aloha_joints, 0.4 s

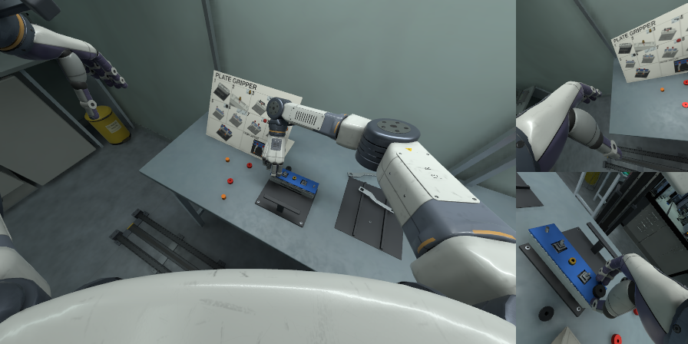R joints 77 12 -93 57 112 -100 -126, 523 -67 82, 0 0 -100, -99 14 0, 31, tips 15 24 125, 24 70 125, 6 70 125, -10 40 66, -21 39 59. L joints 64 59 -18 119 70 -113 37, 472 336 413, 0 0 -100, -100 0 0, 96, tips 15 12 123, 21 -106 124, 4 -106 125, -13 -107 122, -28 -104 102. Torso joints 776. Camera 122 0 627, 58 1 -82, 1 -100 0
[1.110, 1.035, -0.312, 2.072, 1.229, -1.967, 0.641, 1.00, 0.015, 0.012, 0.123, 0.021, -0.106, 0.124, 0.004, -0.106, 0.125, -0.013, -0.107, 0.122, -0.028, -0.104, 0.102, 1.337, 0.215, -1.627, 0.995, 1.951, -1.746, -2.207, 0.33, 0.015, 0.024, 0.125, 0.024, 0.070, 0.125, 0.006, 0.070, 0.125, -0.010, 0.040, 0.066, -0.021, 0.039, 0.059, 0.776]

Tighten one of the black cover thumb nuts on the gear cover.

[1.109, 1.036, -0.312, 2.072, 1.230, -1.967, 0.640, 1.00, 0.015, 0.012, 0.123, 0.021, -0.106, 0.124, 0.004, -0.106, 0.125, -0.013, -0.107, 0.122, -0.028, -0.104, 0.102, 1.337, 0.215, -1.628, 0.996, 1.951, -1.745, -2.205, 0.22, 0.015, 0.029, 0.125, 0.023, 0.065, 0.125, 0.006, 0.065, 0.125, -0.010, 0.040, 0.066, -0.021, 0.039, 0.059, 0.776]
